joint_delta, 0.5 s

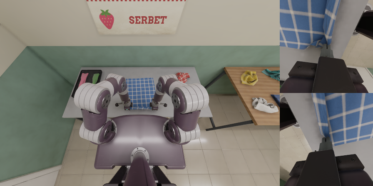R joints -12 32 84 64 -36 0 -41, 308 -135 837, 1 0 -100, 100 -1 1, 3. L joints -17 34 80 65 -40 0 -33, 309 113 838, 1 0 -100, -100 1 -1, 2. Torso joints 873. Base. Head 0 62. Camera 7 0 1730, 47 0 -88, 0 -100 0

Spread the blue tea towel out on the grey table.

R479495556448511501510498 L506487569444497500497498
